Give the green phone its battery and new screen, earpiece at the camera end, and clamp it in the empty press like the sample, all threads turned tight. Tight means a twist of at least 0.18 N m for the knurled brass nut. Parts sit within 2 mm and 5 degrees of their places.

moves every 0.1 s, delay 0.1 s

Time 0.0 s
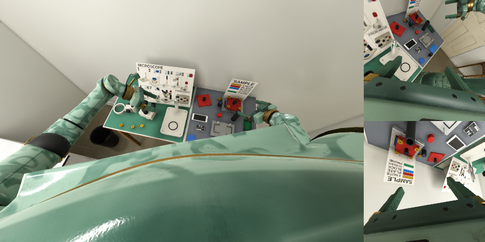C566 R592656338472565571415518450110e607594232 L469641334577564500527467410110e405591266

hold
R499498501501496497500 L497499498499496497500
R498494502503489492500 L493497496496489492500
R496489503505480487500 L487494493493482485500
R493486504506473482500 L482492490491475480500
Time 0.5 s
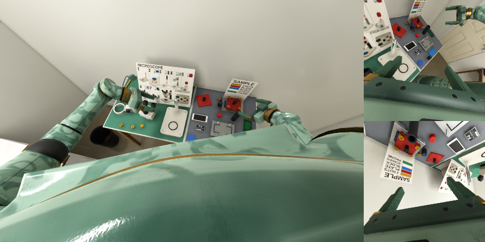C566 R592654338469565569423526441110e609593233 L467640333582557507534461415110e404593262

R493485505508469478500 L479491488488471477500
R493485505509468478500e518484517 L477491488487471475500
R493485505509467478500e515486516 L477492489487471475500
R493484505510467478500 L476492490486471475500
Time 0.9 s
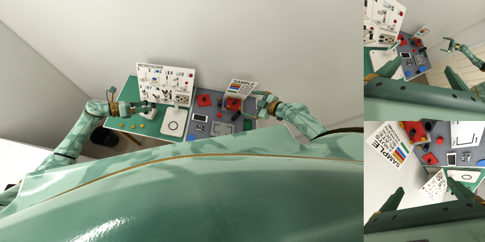C566 R588647341459569559477555420110e620584241 L457636327587528539547430446110e403602236

R494484505511468478500 L475492490486471474500
R495485504511469478500 L475493489486472473500e527511452
R495485505512468478500 L474494488485472472500e532509455
R494485505512467478500 L473494488485472472500
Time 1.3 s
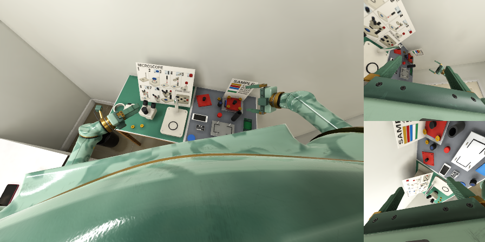C566 R586641343456574552528566430110e624579246 L447633323574510566533408477110e409606220

R494485505511468478500 L473495489486473472500
R495485506512468477500 L472495488487473471500
R495485505512469478500 L472496488488473470500
R496485505512469478500 L472497487488474470500
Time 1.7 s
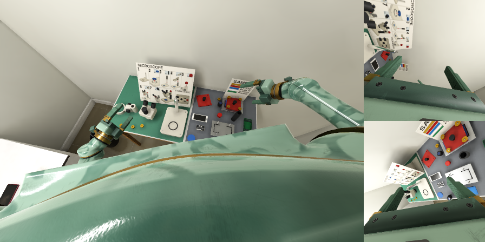C566 R584635345458579545575558468110e628573254 L435631318544502590495400504110e423608203

R496485506512468477500e504489515 L472497486488474469500
R496485506511469477500e503490515 L472497486489475470500
R495484506510469477500e503489514 L472498485490475469500
R495484506510469477500 L472498484491474468500
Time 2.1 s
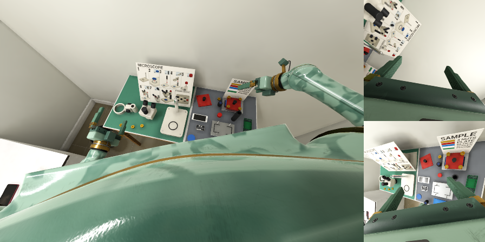C566 R582628348467586540594524524110e630566262 L421630311505508600444418509110e436604189

R496485507510469476500 L472498484492474468500
R496485507510469476500 L473498484493475469500
R496483507509469476500 L472499482494475468500
R496483507508470475500 L473501481495475468500
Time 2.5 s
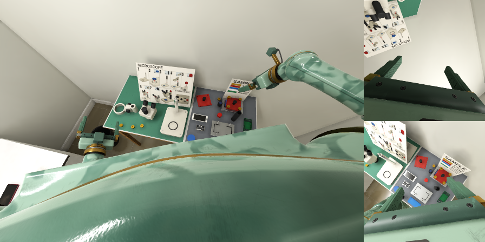C566 R580622351478589541578491562110e630563267 L411629305478522595415449492110e432601183

R497484507508470474500 L474501482495474469500
R497484507508470474500e494505512 L474500481496474469500
R497484507506471474500 L475500481497475469500
R496483508505471473500 L475500480498474468500
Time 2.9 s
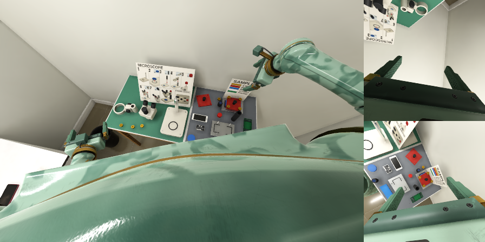C566 R579615354493589545532460586110e628563272 L399630296459543581409491459110e430598180

R496482508505472472500 L475500481499475468500
R496482508504472471500 L475500480499475468500e504507511
R497482508503473470500 L476500479499474468500e502509514
R497481508503474470500 L476500480500474468500e500510517
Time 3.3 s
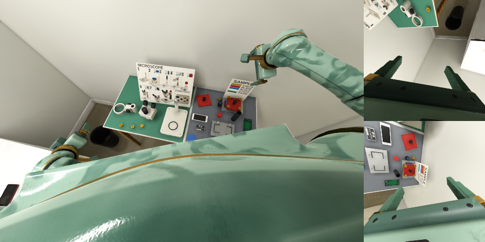C566 R578607357510585551475452584110e625565279 L389630288458565563437529428110e433600183

R497481508502474469500 L476499480501475469500e495510518
R497481508500476468500 L477499479501475469500e488507517
R497482508499479470500 L477499479501475468500
R496483507499482473500 L476498479502476467500
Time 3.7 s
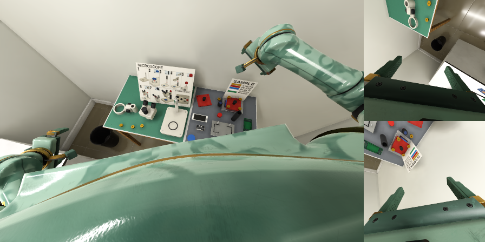C566 R577599361527576560427475564110e620567285 L379629278471581550487549414110e430604190

R497487505499486479500 L475497479503477467500
R498492503500491485500 L475496479503478467500
R499495501500495492500 L474495478503479466500
R500498500500498497500 L473494478504479464500
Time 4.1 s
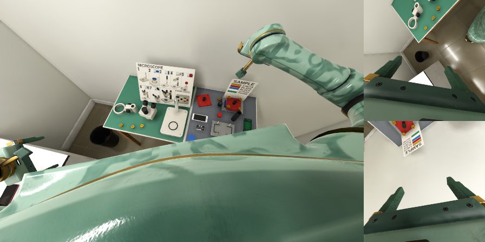C566 R576595363536567565413499549110e617568290 L368628269497588548542545421110e418602192

L472492478504482465500
L470491476505485465500e464474494
L472492479505489470500e468477500
L477493483504492476500e472479503
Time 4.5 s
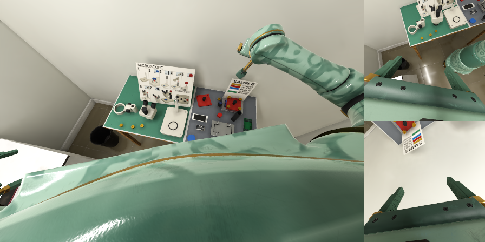C566 R576594363536567565412500548110e617568290 L353624258531575558579514440110e398588188

L484494487502495483500e479484503
L490496491502498489500
L495498496501499495500
hold
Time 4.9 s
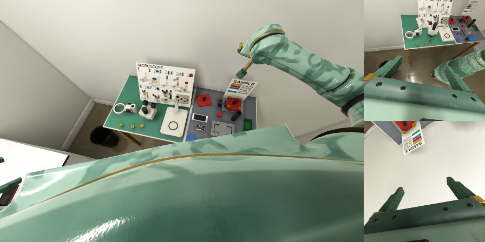C566 R576594363536567565412500548110e617568290 L348622254541567562583500444110e391583189

L500500499
L500500499500500500500
L500500500
hold
B500499495
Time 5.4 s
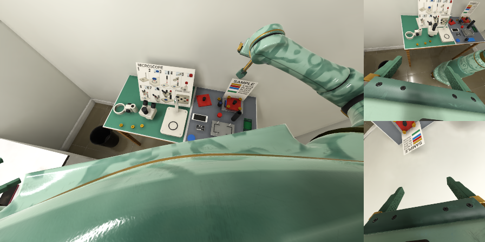C566 R576594363536567565412500548110e617568290 L348622254541567562583500444110e391583189

B502497483
B503494468
B504492453
B505490441
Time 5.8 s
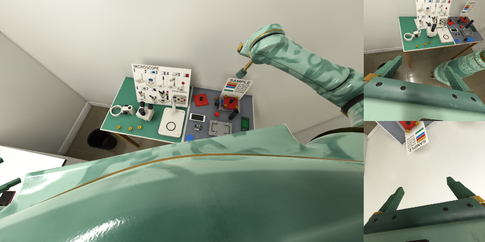C566 R576594363536567565412500548110e617568291 L348622254541567562583500444110e391583189

B506488434
B506487431
B505488433
B505490440
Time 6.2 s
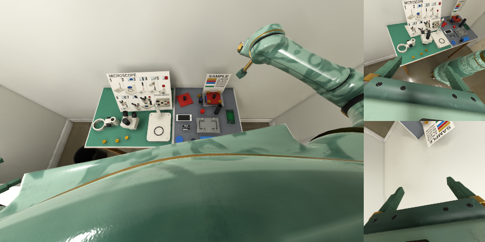C566 R576594363536567565412500548110e617568290 L348622254541567562583500444110e391583189

B504491449
B503493462
B502496478
hold
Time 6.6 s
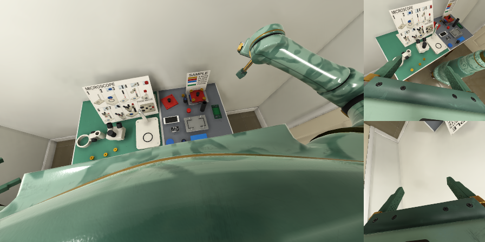C566 R576594363536567565412500548110e617568290 L348622254541567562583500444110e390583189

hold
hold
hold
hold
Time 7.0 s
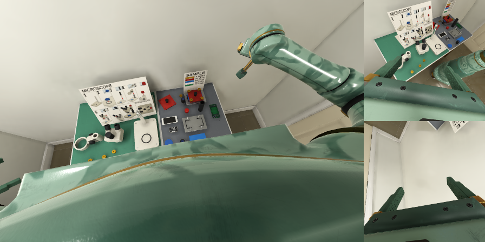C566 R576594363536567565412500548110e617568290 L348622254541567562583500444110e391583189

hold
R500501500 L500501500
R500505499e500505500 L500505500e496496494
R500510499e501509500 L500510500e494496490
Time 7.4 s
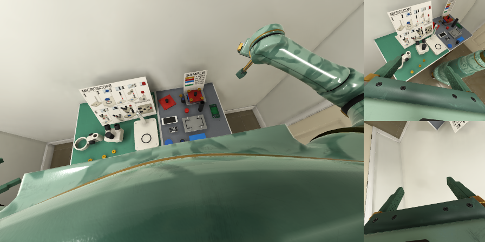C566 R576594363536567565412500548110e617568290 L348622254541567562583500444110e390583189

R500513500e500513501 L500513499e494501491
R500517501e500517501 L500516500e495506493
R500521500e500520500 L500521500e496510495
R500524500e501521499 L500525500e496513497
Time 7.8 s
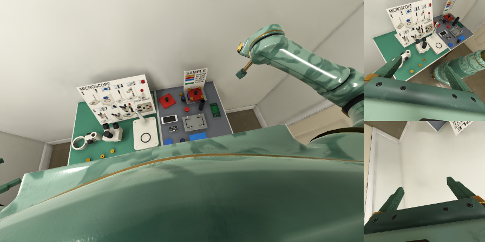C566 R576595363536567565412500548110e617568290 L348622254541567562583500444110e388577185

R500524500e501521499 L500524500e497514498
R501522500e500520500 L500522500e497514498
R500519500e501519500 L500519500e498514498
R500520500e500519501 L500519500e498515498
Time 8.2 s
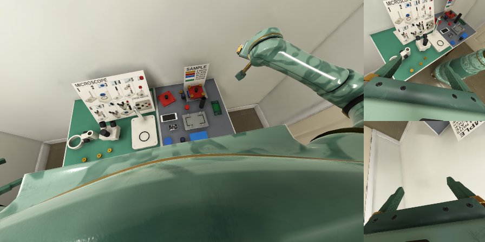C566 R576596363536567565412500548110e617568290 L348624254541567562583500444110e387574184

R500521500e500520501 L501520500e498516498
R500521500e501521500 L501521499e498517499
R500519499e501520500 L500520500e498516499
R501520499e501520500 L500521500e498516500
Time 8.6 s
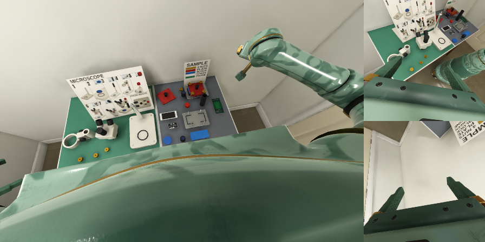C566 R576596362536567565412500548110e618568289 L348624253541567562583500444110e386572183

R501520500e500520501 L500520500e499517500
R500520500e500520501 L500519500e499517500
R500518500e500519502 L500518500e499516499
R500520500e501520501 L500520499e499517500
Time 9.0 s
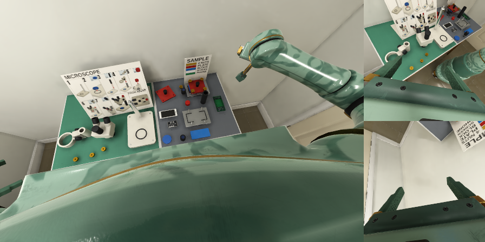C566 R576596361536567565412500548110e618568289 L348624252541567562583500444110e386571182

R500521500e501520501 L500520499e499517500
R500521500e501520501 L500520500e499517500
R500520500e501520502 L500519500e499517500
R500520500e501520502 L500520500e499517500
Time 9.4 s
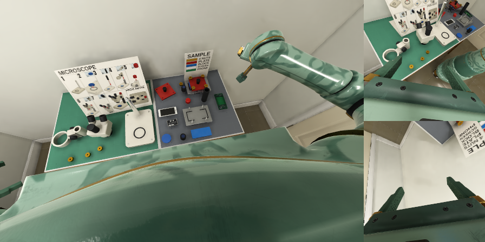C566 R576596360536567565412500548110e619567288 L348624251541567562583500444110e386569181

R500522500e500522501 L500522500e499518501
R500520500e500520501 L500520500e499517501
R500519500e501519502 L500519500e499516501
R500519500e501519502 L500519500e499516501
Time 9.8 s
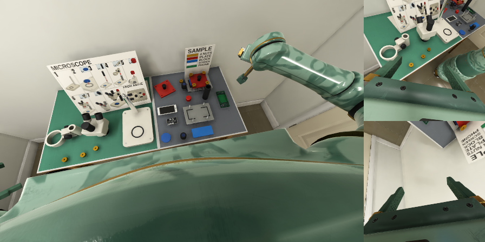C566 R577596359536567565412500548110e619567287 L349624249541567562583500444110e386567179

R500520500e501520502 L500520500e499517501
R501520500e501520502 L500520500e499517501
R501521500e501520502 L500521500e500518501
R500521499e501520502 L501520500e500518501
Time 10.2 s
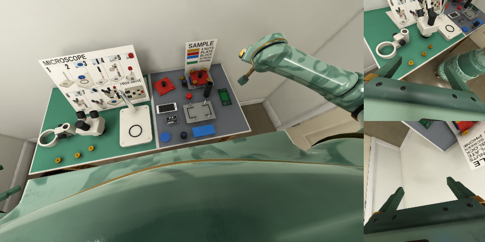C566 R577596357536567565412500548110e620566286 L349624247541567562583500444110e386565178

R500517499e501518503 L501517500e500515500
R500512500e501517503 L500513499e499513500
R500508500e501512502 L500509499e499508500
R500504500e501505501 L500505500
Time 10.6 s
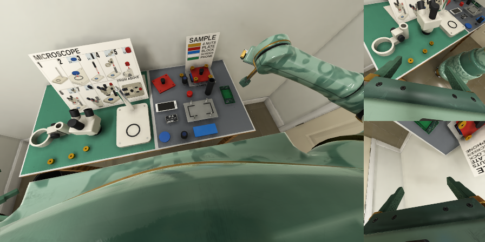C566 R577594354536567565412500548110e621565285 L350622245541567562583500444110e386563175

hold
hold
hold
L500500500
hold
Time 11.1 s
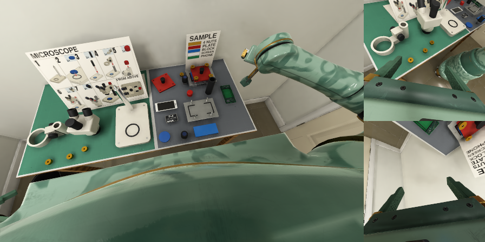C566 R578594354536567565412500548110e621565285 L350622245541567562583500444110e386563175

R499506501500498500464
R497516503500494500500
R495529506500488500500
R492542510500483500500
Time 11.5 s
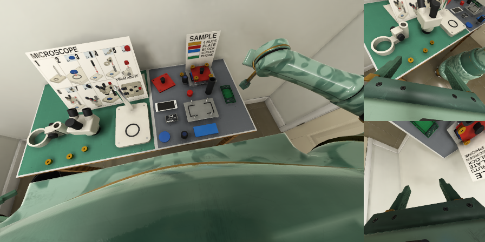C566 R576601355530567568408500540074e623565282 L350622245541567562583500444110e386563175

R490551511499480500500
R489553511499478500500
R489554511500477500500
R489555510500478500500
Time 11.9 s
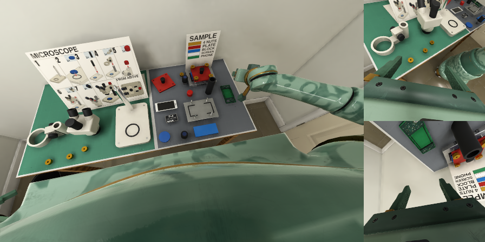C566 R572620360511568573401501514074e624566279 L350622245541567562583500444110e386563175

R489552509499479500500
R490545507499482501500
R494535505500488501500
R497525502500494500500
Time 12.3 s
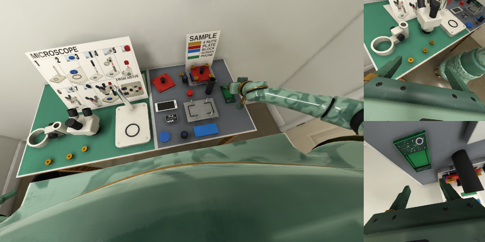C566 R568641363490568572401500486074e621571279 L350622245541567562583500444110e386563175

R499514500
hold
hold
hold
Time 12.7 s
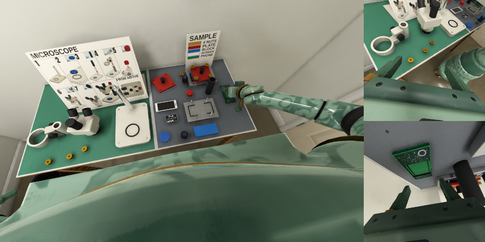C566 R568646364488568572401500483074e619574279 L350622245541567562583500444110e386563175

R500500500
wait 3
R502511498499500500500
R503521497
R502522497499500500500
